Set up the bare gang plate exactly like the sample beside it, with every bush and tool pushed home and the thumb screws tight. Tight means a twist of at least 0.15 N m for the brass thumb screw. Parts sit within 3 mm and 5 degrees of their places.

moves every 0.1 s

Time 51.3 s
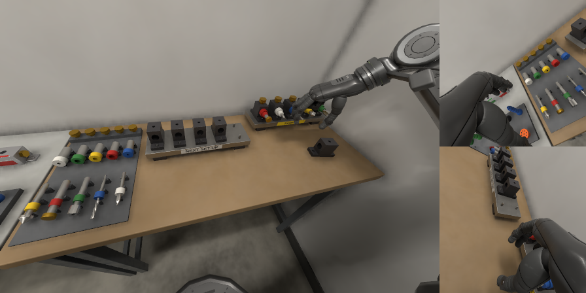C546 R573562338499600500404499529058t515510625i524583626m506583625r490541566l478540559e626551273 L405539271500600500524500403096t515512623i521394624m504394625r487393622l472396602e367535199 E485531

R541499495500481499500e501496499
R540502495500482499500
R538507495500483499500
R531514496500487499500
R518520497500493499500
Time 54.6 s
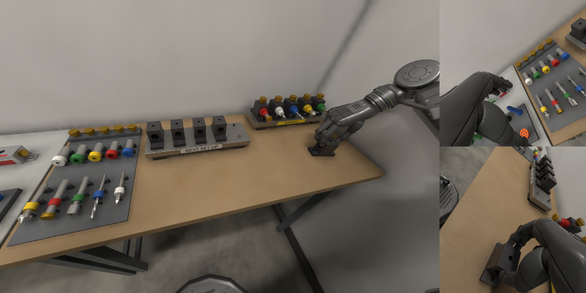C546 R595578336500600500400500497038t515518624i524571626m506572625r490540559l479540554e628553269 L405538270500600500524500403096t515512623i521394624m504394625r487393622l472396602e367535199 E485531

R499498499t501517497i499490498m500492498l500501498
Rt501516497i499491498m500493498r500501498
Rt502519496i499490498m499492497r500501498l500501499
Rt502524495i498488498m499490497
Rt503529493i498486497m499488496r499501499
R499497498t503531491i498484496m500487495r499501500
R499490499t503531492i498485496
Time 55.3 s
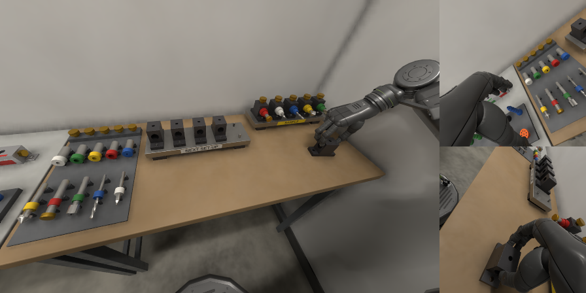C546 R595578336500600500400500496038t515518624i524571626m506571625r490542556l478542551e628553269 L405538270500600500524500403096t515512623i521394624m504394625r487393622l472396602e367535199 E485531

R498480499t503529493
R491467500500501500500t503528493
R483458501500502500500t502527493i499486496m499488496
R473464503500508500500t502524494i499487497m499490497
R467478504500514500500t502523495i499488497
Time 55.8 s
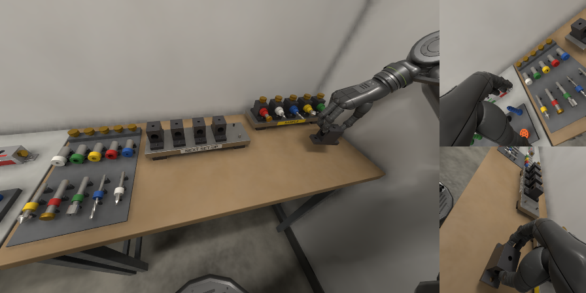C546 R588564337500600499400500502038t515518625i524571626m506571625r490543556l478542551e625551274 L405538270500600500524500403096t515512623i521394624m504394625r487393622l472396602e367535198 E485531

R465489504500517500500t502522495i499489497m500491497e500496499
R467494504501518500500
R468496504501518500500t502521495
R468498504500518500500t502522495m499490497
R468497504500518500500t502525494i498487497m499489496
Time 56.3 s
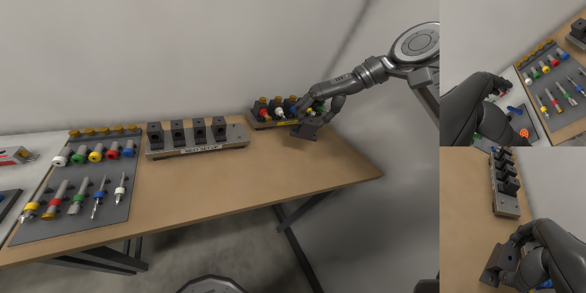C546 R570562340500600499406500534039t515518624i524571626m507572625r490543556l478542551e624550275 L405538270500600500524500403096t515512623i521394624m504394625r487393622l472396602e367535198 E485531

R468497504501518500500t502527494i498486497m499488496
R468496504501518501500t502527493
R468496503500518501500i499485496
R468496504500518500500
R468496504501518500500t502526494i499486497
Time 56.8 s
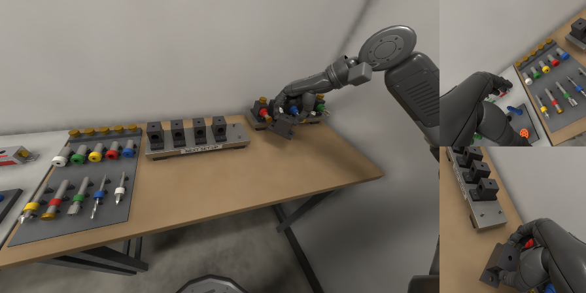C546 R553562343500600499423500563038t515518625i524571626m506572625r490543556l478542551e621549280 L405538270500600500524500403096t515512623i521394624m504394625r487393622l472396602e367535198 E485531

R468496504501518500500
R468497504500518500500e484492518
R468497504500518500500t502524494i498487496m500489496
R468496504500518500500t502523495i498488497
R468496504500518500500t502522495m500490497
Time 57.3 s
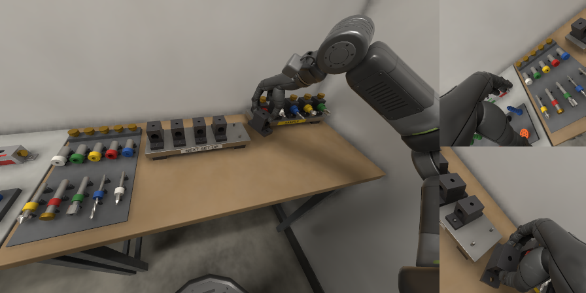C547 R536562346500600500448500586039t515518625i524571626m507572625r490543556l478542551e611545290 L405538270500600500524500403096t515512623i521394624m504394625r487393622l472396602e368535198 E485531

R470496504501518500500
R472496503501517500500t502523495
R475498502500514500500m499489496
R482502502500510500500
R490505501500506500500
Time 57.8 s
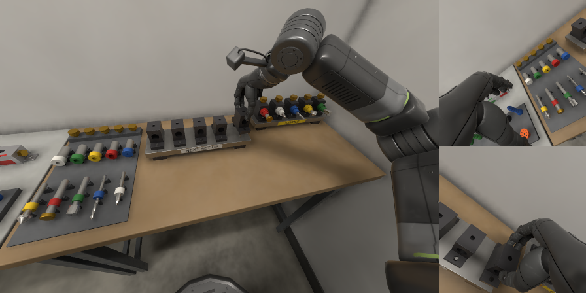C546 R522563348500600500474500597039t515518625i524571626m506572625r490543556l478542551e599542300 L405538270500600500524500403096t515512623i521394624m504394625r487393622l472396602e368535198 E485531

R497503499
R500499499
hold
hold
hold
hold
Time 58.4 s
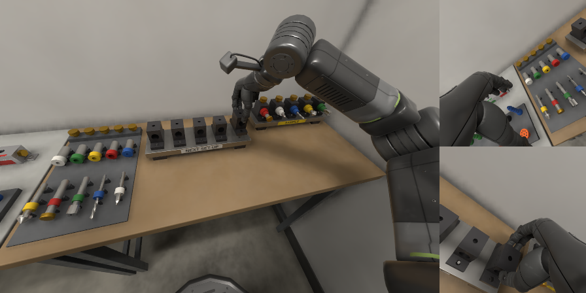C546 R521564348500600500476500597039t515518625i524571626m506572625r490543556l478542551e597543300 L405538270500600500524500403096t515512623i521394624m504394625r487393622l472396602e368535198 E485531

hold
R502497499
hold
hold
hold
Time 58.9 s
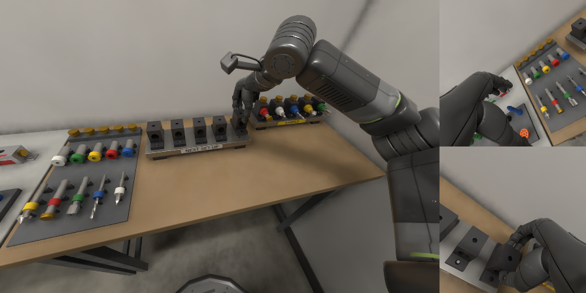C546 R521564348500600500476500597039t515518625i524571626m506572625r490543556l478542551e598543300 L405538270500600500524500403096t515512623i521394624m504394625r487393622l472396602e368535198 E485531

R500499500500501501500
R500501500
R500504500
R500505499
R501505499e504501498
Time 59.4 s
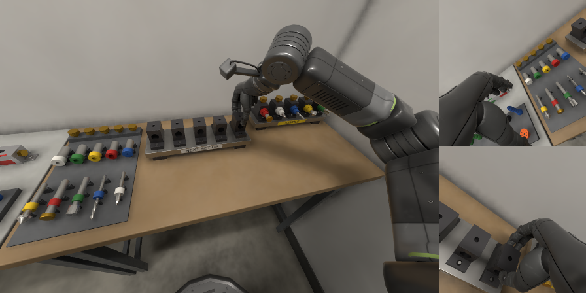C547 R521568349499600500477500597039t515518625i524571626m506572625r490543556l478542551e598544300 L405538270500600500524500403096t515512623i521394624m504394625r487393622l472396602e368535198 E485531

R501506499t502518497i499490498m500492498
Rt501506499i500497499m500497499
Rt500499500i500501500m500501500
Rt500499500i500501500m500501500
Rt500498500i500502500m500502500
Rt500498500i500502500m500502500
Rt500495500i500507500m500506500r500499501l500499501
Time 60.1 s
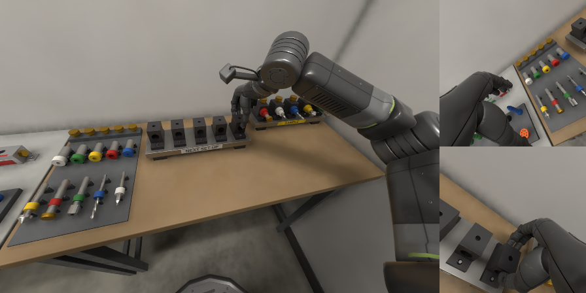C546 R521569349499600500477500597045t515515625i524575626m506575626r490543556l478542551e599545300 L405538270500600500524500403096t515512623i521394624m504394625r487393622l472396602e368535198 E485531

Rt500494500i500509500m500508500r500499504l500500503
Rt500496500l500499504
Rt500499500i500503500r500499507
Rl501497504
Rr500499505l501498503
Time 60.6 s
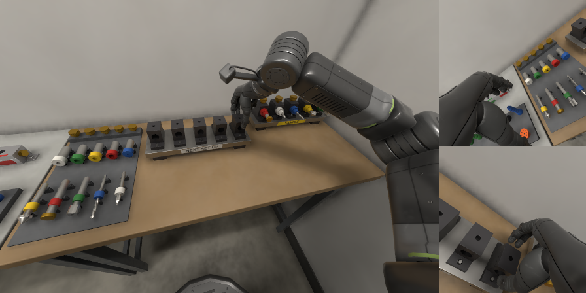C546 R521569349499600500477500597057t515511625i524582626m506582626r490541564l478539557e599545300 L405538270500600500524500403096t515512623i521394624m504394625r487393622l472396602e368535198 E485531

Rr500500502l501499503
Rr500500502
Rr500500501l500500502
hold
Li499500500m500507500r500502500
Li497500500m500533494r500520501l501508504
Li495500500m501556473r501552487l503537506
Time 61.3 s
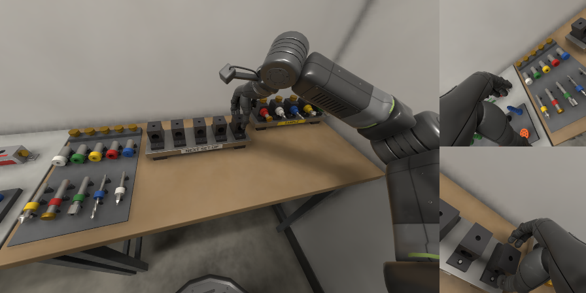C546 R521569349499600500477500597057t514511625i524582626m506582626r490540566l478539560e599545300 L405538270500600500524500403096t515512623i520394624m504404625r487398622l472397603e368535198 E485531

Li495500500m502552456r502563458l507561486
Lm502530460r502544447l507556457
Lm501509477r502516459l505528452
Lm501503491r501502485l501504470
Lm500500494r500500498l500499493
